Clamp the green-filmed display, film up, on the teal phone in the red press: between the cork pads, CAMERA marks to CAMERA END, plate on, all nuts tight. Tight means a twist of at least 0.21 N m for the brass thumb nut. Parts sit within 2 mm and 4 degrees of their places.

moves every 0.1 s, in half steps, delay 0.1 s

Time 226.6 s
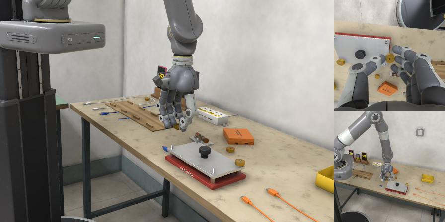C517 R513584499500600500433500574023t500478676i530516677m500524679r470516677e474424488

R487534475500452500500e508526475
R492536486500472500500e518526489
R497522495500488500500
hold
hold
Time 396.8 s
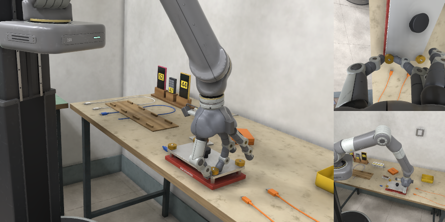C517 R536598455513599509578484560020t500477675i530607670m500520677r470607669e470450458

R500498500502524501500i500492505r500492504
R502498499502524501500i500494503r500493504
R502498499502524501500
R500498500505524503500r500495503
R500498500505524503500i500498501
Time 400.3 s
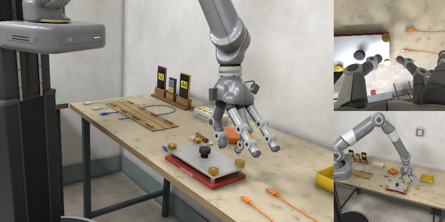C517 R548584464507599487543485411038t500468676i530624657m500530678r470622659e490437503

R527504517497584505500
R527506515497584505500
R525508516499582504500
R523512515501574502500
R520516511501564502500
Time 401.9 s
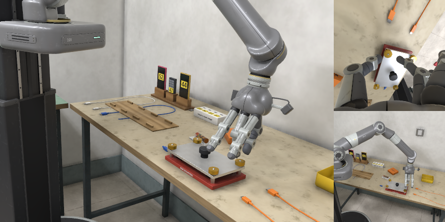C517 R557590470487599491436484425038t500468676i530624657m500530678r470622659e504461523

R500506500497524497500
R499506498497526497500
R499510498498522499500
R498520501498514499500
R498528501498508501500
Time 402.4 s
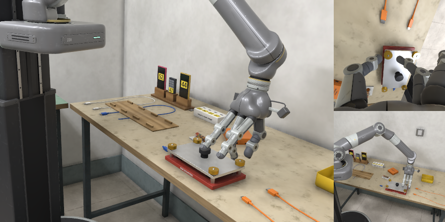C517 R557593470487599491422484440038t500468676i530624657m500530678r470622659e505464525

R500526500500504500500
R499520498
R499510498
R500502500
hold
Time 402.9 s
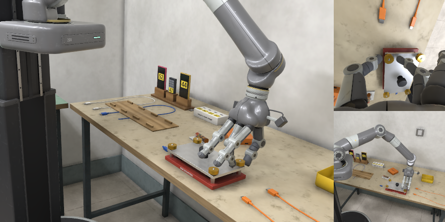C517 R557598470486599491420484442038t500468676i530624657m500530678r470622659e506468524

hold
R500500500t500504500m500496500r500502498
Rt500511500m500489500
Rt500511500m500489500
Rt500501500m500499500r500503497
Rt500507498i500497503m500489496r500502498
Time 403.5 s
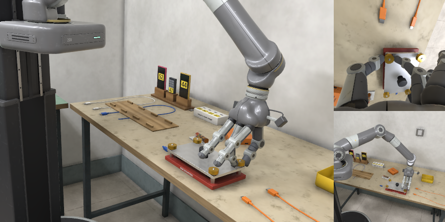C517 R557598470486599491420484442024t500475676i530624657m500522678r470621660e506468524

Rt500516493i500495505m500474488r500498501
Rt500525489i500493506m500462481r500495504
Ri500492506m500465482r500493505
R500498500500502500500t500525489i500492506m500463481r500495504
R500498500498510499500i500492506m500464482r500496502
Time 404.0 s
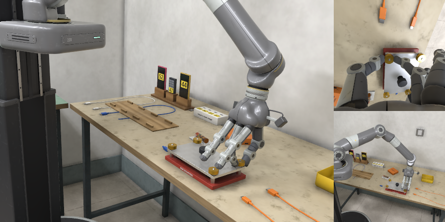C517 R557598470486599491420484442021t500476675i530616664m500520677r470611668e506468524

R500498500498516499500i500492505r500499501
R500498500498520499500i500492505
R500498500498520499500i500492505r500495503
R500498500496520499500i500492505r500497502
R500498500496522499500i500492504
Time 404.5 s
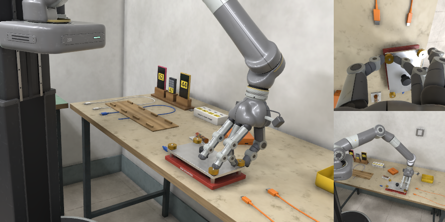C517 R557598470486599491412484456021t500477675i530605671m500521677r470606671e506469526

R500498500497522497500r500498501
R500498500497520497500m500463481r500499500
Ri500496502
R499500502r500498501
Rr500495502
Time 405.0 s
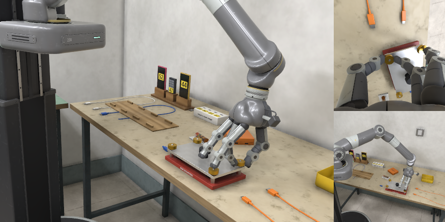C517 R557598470487599490406485469021t500477675i530597675m500521677r470605672e506470528

hold
R500500500500500500500
Rr500495502
hold
hold
R500500500
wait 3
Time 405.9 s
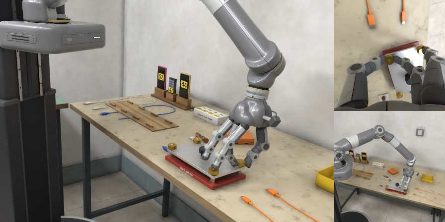C517 R557598469487599490406485469020t500477675i530595677m500521677r470596676e506470527

Rt500521491m500466483
R499500502t500510497m500484494
R497498505500502500500t500499500m500500501
Rt500498500m500502500
R497500505501502502500t500497500m500502500
Rt500497499m500503499
Rt500495500i500511494m500505500r500511494
Rt500494500i500517491m500506500r500517491
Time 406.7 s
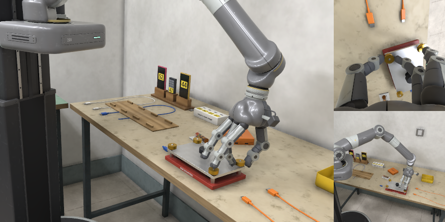C517 R557598470486599491406484470027t500473675i530595677m500524678r470596676e506470528

Rt500496501i500519489m500504500r500517490
Ri500516489m500502500r500516490
Ri500513490r500513490
Ri500510492r500510492
R500498500i500507494r500505495
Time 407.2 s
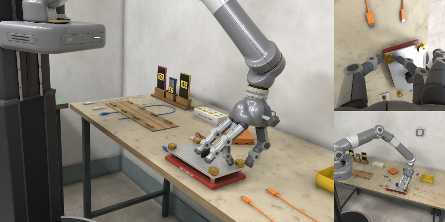C517 R557598470486599491406484470037t500468675i530617663m500529678r470619662e506470528

R500484500
R500466500
R496444501
R490430503501500498500
R477422508503500495500r500505496
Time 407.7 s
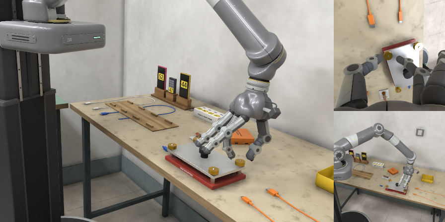C517 R557591470487599491406484470037t500468676i530624657m500529678r470619662e505465529

R460420513507500494500
R446424517508500492500
R437434519509500489500r500504496
R439448521509500489500
R449460518508502492500
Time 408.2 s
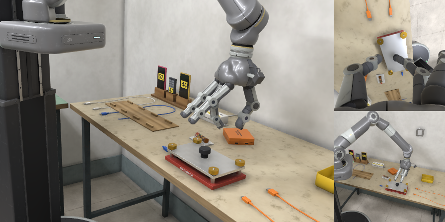C517 R545570474495600496405494469037t500468676i530624657m500529678r470623659e494439531

R468476511505500495500r500504496
R489490505502500499500
hold
R502502499
hold
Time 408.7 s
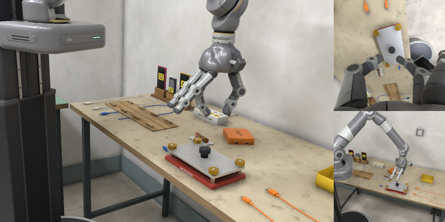C517 R538564477500600500405500470037t500468676i530624657m500529678r470622660e487429531

hold
hold
R500500500
hold
hold
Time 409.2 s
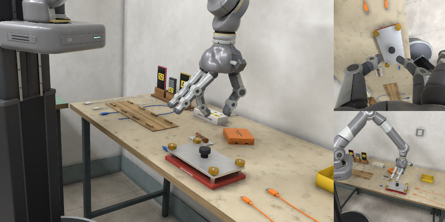C517 R538564477500600500405500470037t500468676i530624657m500529678r470622660e487430531

hold
hold
hold
hold
hold
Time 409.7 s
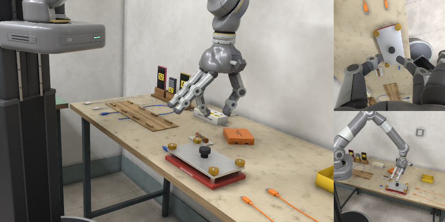C517 R538564477500600500405500470037t500468676i530624657m500529678r470622660e487430531

done
